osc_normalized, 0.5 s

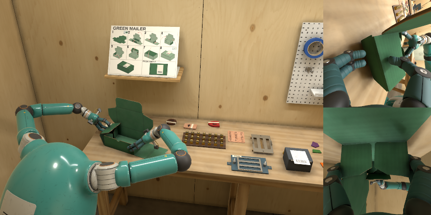R 551 -67 868, 3 79 -61, -100 1 -2, 126, tips 0 -85 139, 12 68 146, -12 71 146. L 575 157 887, 24 -82 -53, -30 -58 76, 46, tips 0 32 129, 12 -31 131, -12 -31 131. Base. Camera -609 -904 1863, 76 44 -47, 49 -87 -2

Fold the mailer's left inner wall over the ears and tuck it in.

[0.000, 0.000, 0.000, 0.000, 0.000, 0.000, -0.94, 0.000, 0.000, 0.000, 0.000, 0.000, 0.000, 0.000, 0.000, 0.000, 0.018, -0.181, 0.021, -0.018, -0.039, -0.009, 0.28, 0.000, -0.011, -0.002, 0.000, 0.000, 0.000, 0.000, 0.000, 0.000, 0.000, 0.000, 0.000]
